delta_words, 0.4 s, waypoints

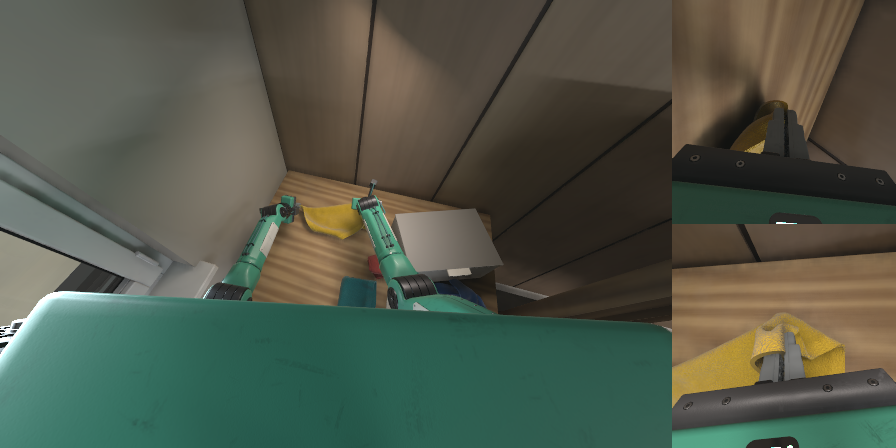R 124 822 621, 2 76 65, 99 5 -10, 3. L -177 835 617, 27 67 69, 15 -74 66, 2. Base. Head 3 58. Camera 1702, 0 85 53, 100 0 0

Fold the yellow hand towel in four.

R left 3 down 4 away 1 tipaway 0 close 2 L down 1 near 1 tipaway 0 close 2 E499500
